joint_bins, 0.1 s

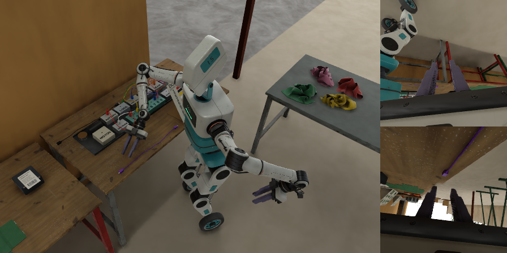R joints 94 42 -122 118 7 -30 -92, 524 -25 87, 61 59 -53, -71 71 -2, 35. L joints 150 53 52 96 55 109 -7, -1 555 225, 50 -30 -81, 52 86 0, 31. Torso joints 377. Base. Camera 623 1131 1496, -28 -64 -72, -93 35 5

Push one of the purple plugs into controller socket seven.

125 120 128 118 132 129 128 70 128 128 128 128 128 128 128 62 128 128 128 128
